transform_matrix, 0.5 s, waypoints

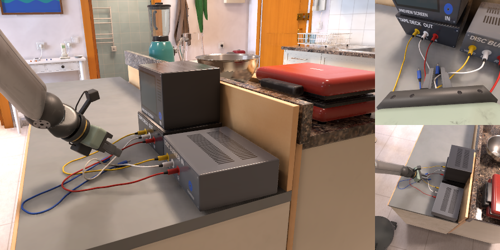R 514 -469 55, 36 -65 -67, -88 -48 0, 16. Base. Camera -258 -346 370, 87 -38 -31, -41 -91 -2
matrix: 0.320 -0.877 0.357 0.514 -0.588 -0.480 -0.651 -0.469 0.743 -0.002 -0.669 0.055; gripper: 0.016
base: 0.000 0.000 0.000

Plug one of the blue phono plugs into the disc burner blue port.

matrix: 0.252 -0.928 0.274 0.524 -0.621 -0.372 -0.690 -0.484 0.742 0.004 -0.670 0.018
